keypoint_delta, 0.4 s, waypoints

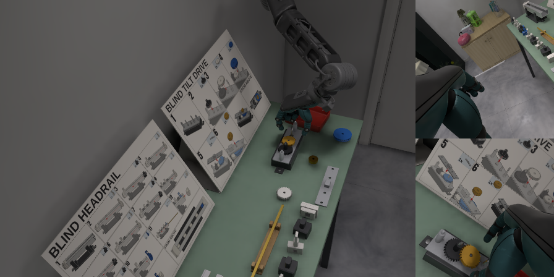R 179 884 995, 0 100 0, -91 0 41, 34, tips 15 13 124, 15 81 125, 6 44 75, -10 40 66. L 526 680 911, 0 100 0, 25 0 97, 96, tips 15 12 123, 21 -106 124, 4 -106 125, -13 -107 122. Camera 1796, -5 67 74, 100 8 0

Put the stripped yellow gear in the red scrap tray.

R490535497493500501504500496t500506500i499493500m499500500r500500500 L500500500
